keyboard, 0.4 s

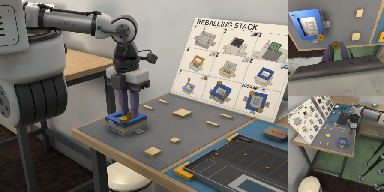R -57 380 918, 0 100 -1, 78 -1 -63, 24. Base. Camera 471, -2 34 94, 100 5 0

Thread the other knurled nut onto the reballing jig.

> a6 w46 q41 x24
